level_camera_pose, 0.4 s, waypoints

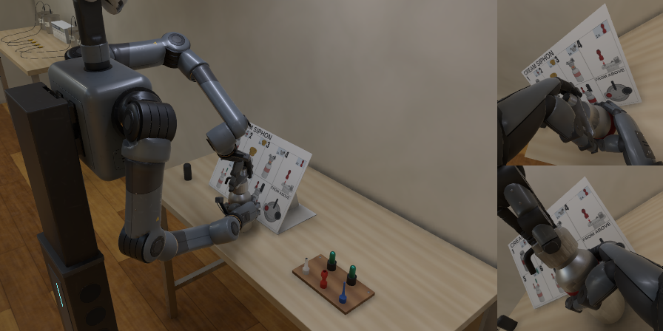R -44 919 1378, -31 30 90, 95 0 33, 64, tips 16 5 124, 27 85 125, 6 86 125, -16 90 121. L -38 818 1360, -5 100 -1, -45 -3 -89, 92, tips 16 8 123, 28 -98 124, 6 -103 125, -17 -93 121. Base. Camera 1010, -1 49 87, 100 1 0
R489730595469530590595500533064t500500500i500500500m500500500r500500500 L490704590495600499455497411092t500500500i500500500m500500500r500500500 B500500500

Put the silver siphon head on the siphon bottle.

R489730595468530590594500533049t503528499i500484500m500493499r500492500 L490704589497600502402497480077t500481503i503516502m496515501
